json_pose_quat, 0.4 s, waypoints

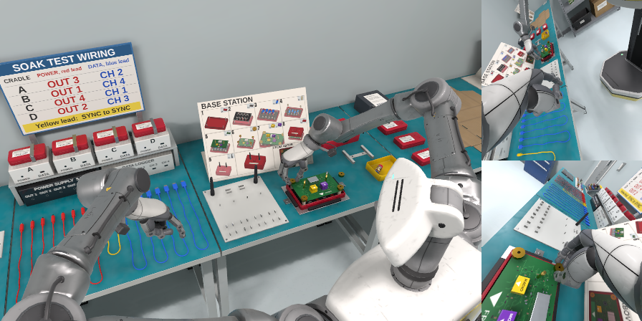R 642 -234 54, -1 -1 -100, 39 92 -1, 14, tips 16 34 134, 25 65 135, 6 63 135, -11 46 60. L 512 321 231, 0 14 -99, -6 99 14, 0, tips 27 -85 102, 31 -119 131, 6 -44 70, -11 -41 63. Base. Camera -113 455 998, 65 -40 -65, -54 -84 -1
{"right": {"position": [0.642, -0.234, 0.054], "rotation": [0.006, -0.198, -0.980, 0.004], "gripper": 0.014, "thumb": [0.016, 0.034, 0.134], "index": [0.025, 0.065, 0.135], "middle": [0.006, 0.063, 0.135], "ring": [-0.011, 0.046, 0.060]}, "left": {"position": [0.512, 0.321, 0.231], "rotation": [0.003, -0.032, 0.997, 0.072], "gripper": 0.000, "thumb": [0.027, -0.085, 0.102], "index": [0.031, -0.119, 0.131], "middle": [0.006, -0.044, 0.070], "ring": [-0.011, -0.041, 0.063]}, "base": [0.000, 0.000, 0.000]}

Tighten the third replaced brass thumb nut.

{"right": {"position": [0.642, -0.233, 0.055], "rotation": [0.001, -0.534, -0.846, -0.002], "gripper": 0.000, "thumb": [0.016, 0.047, 0.130], "index": [0.024, 0.058, 0.133], "middle": [0.007, 0.058, 0.133]}, "left": {"position": [0.512, 0.322, 0.231], "rotation": [0.003, -0.032, 0.997, 0.073], "thumb": [0.027, -0.085, 0.103], "middle": [0.006, -0.043, 0.070], "ring": [-0.010, -0.040, 0.064]}, "base": [0.000, 0.000, -0.001]}
